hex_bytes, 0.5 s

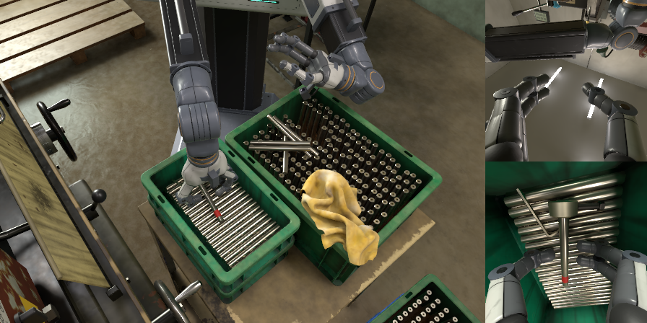R -57 749 421, 1 100 -2, 85 0 53, 28, tips 0 -24 130, 12 22 130, -12 22 130. L 93 513 611, -86 -49 -16, 21 -5 -98, 50, tips 0 34 146, 12 -33 147, -12 -33 147. Camera 1617, 2 82 57, 100 -3 0

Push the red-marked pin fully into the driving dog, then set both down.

8007FE6E5800800800C5A8008008008008008008008008008008008008008008009A7800800800800800800800800800
